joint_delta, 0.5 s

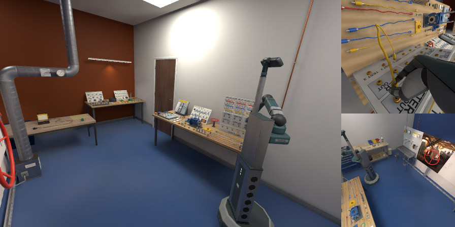R joints -81 58 76 10 -81, 206 692 1061, 65 28 -71, -70 58 -41, 4, tips 16 33 124, 16 59 126, 6 45 62. Torso joints 857. Base. Camera -861 -1255 1711, -3 96 -28, 100 5 5

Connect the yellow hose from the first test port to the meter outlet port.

R507517463527481496t500507498i501491497m500500500 B500500500
